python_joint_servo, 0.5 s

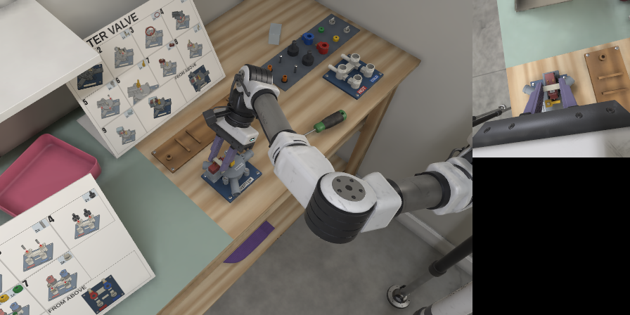R joints -71 107 99 104 102 95 -122, 707 280 89, 0 52 -85, 100 -1 -1, 30. Torso joints 615. Base. Camera 299 631 931, 38 -39 -84, -71 -70 0
arm.servo_j([-1.236, 1.868, 1.720, 1.823, 1.782, 1.655, -2.128])
arm.gripper.move(0.030)
torso.move(0.615)
base.move(0.000, 0.000, 0.000)

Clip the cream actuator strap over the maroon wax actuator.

arm.servo_j([-1.233, 1.863, 1.726, 1.820, 1.783, 1.649, -2.119])
arm.gripper.move(0.001)
